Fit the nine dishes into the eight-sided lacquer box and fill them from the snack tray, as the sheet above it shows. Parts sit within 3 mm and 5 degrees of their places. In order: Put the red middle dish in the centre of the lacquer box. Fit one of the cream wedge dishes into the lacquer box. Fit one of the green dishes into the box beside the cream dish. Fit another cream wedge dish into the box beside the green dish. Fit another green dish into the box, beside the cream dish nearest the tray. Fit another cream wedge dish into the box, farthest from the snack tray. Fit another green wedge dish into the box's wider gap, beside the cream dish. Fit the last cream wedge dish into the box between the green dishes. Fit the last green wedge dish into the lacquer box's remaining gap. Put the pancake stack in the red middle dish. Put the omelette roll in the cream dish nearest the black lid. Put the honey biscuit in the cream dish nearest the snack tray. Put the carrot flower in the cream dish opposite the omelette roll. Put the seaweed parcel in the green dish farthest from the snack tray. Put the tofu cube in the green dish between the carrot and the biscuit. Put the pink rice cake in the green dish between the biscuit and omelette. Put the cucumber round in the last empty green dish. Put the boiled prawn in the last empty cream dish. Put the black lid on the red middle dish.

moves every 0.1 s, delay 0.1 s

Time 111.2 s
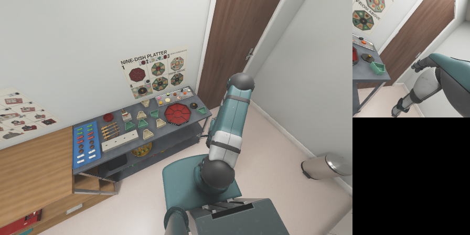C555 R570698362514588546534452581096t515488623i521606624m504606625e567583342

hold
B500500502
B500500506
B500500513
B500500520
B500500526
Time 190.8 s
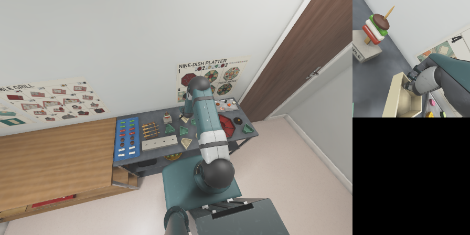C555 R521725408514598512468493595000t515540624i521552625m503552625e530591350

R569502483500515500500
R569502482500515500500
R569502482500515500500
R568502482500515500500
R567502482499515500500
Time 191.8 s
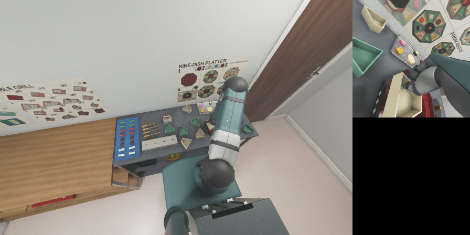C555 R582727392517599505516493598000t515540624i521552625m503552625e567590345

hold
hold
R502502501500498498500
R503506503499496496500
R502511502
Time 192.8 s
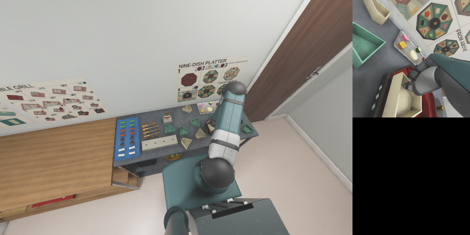C555 R584734392520598504512493599000t515540624i521552625m503552625e568597347

R500506500
hold
R500500500
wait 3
R499500500
R498500499
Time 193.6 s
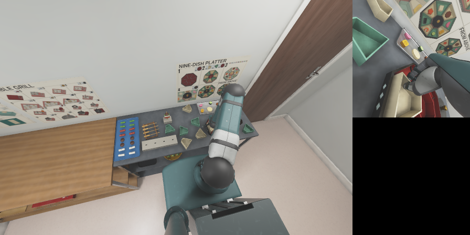C555 R584737392520598504512493599000t515540624i521552625m503552625e568600347

R498502499
R499504500500500500500
R500506500
R500506500
R500504500
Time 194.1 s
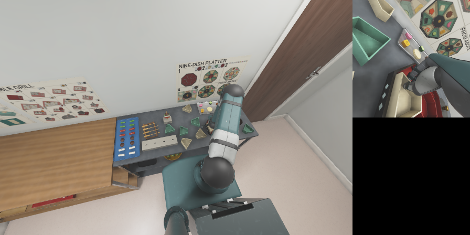C555 R583739392520598504512493599000t515540624i521552625m503552625e568602348

hold
hold
Rt501514494i499490496m501495497
Rt500499500i500499500m500499500
Rt500498500i500502500m500502500
Rt500496500i500504500m500504500
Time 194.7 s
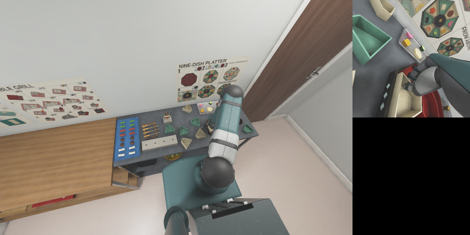C555 R583740392520598504512493599000t515538624i521553626m503552626e568603348

Rt500492500i500510500m500511500
Rt500492500i500510500m500510500
Rt500496500i500506500m500506500
hold
R500496500m501500500
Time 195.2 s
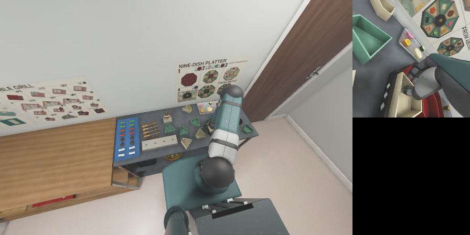C555 R583740392520598504512493599018t515531624i521563625m503563625e568603348

R500489500
R493481499501501501500
R482477497502502504500
R466480495504504508500
R450490492506506513500
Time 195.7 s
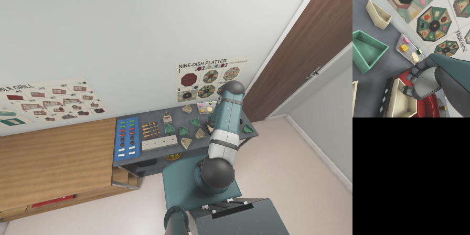C555 R578732391516598506514491599017t515531624i521563625m504563625e566596347

R440497491506507516500
R437501490506507518500
R437501490506506518500
R436501490505506519500
R437501491504506520500
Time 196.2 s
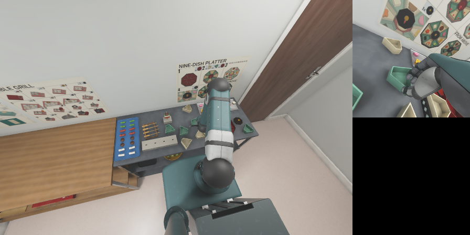C555 R547731387488598517529487595017t515531624i521563625m504563625e550595351

R439502491503505520500
R449505492502504517500
R463511494501503512500
R479512497501501507500
R491507499
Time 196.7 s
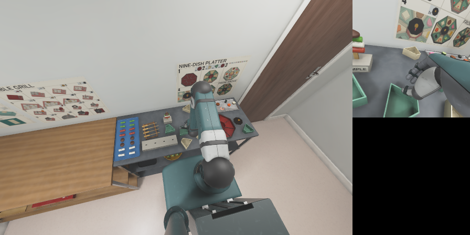C555 R521733383463590522539493592017t515531624i521563625m504563625e533601353

R497501500500500501500
hold
hold
R500500500
R500501500
R500505500501500500500
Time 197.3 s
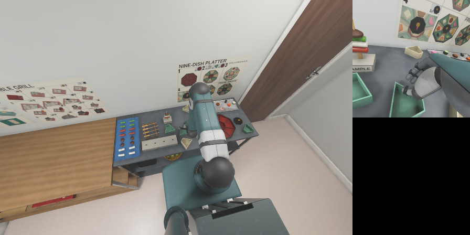C555 R520734383461589523539494592017t515531624i521563625m504563625e531603353

R500510500
R501513500
R501514500500501501500
R500512500
R500510500
